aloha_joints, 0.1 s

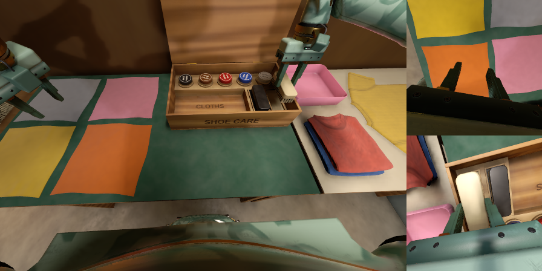R joints 114 44 -96 78 -122 126 -9, 574 -297 891, -22 0 -98, 1 100 0, 41. L joints 148 70 -121 120 -125 119 -104, 460 377 941, 7 21 -98, 94 -35 -1, 50. Torso joints 182. Base. Head -3 60. Camera 206 -3 1196, 50 -2 -87, -5 -100 0
[2.581, 1.215, -2.119, 2.101, -2.188, 2.072, -1.821, 0.45, 1.984, 0.760, -1.668, 1.360, -2.123, 2.195, -0.157, 0.37, 0.182, 0.000, 0.000, 0.000, -0.046, 1.049]

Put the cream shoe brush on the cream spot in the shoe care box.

[2.581, 1.215, -2.119, 2.101, -2.188, 2.072, -1.821, 0.45, 1.971, 0.765, -1.664, 1.376, -2.124, 2.184, -0.149, 0.29, 0.182, 0.000, 0.000, 0.000, -0.046, 1.047]
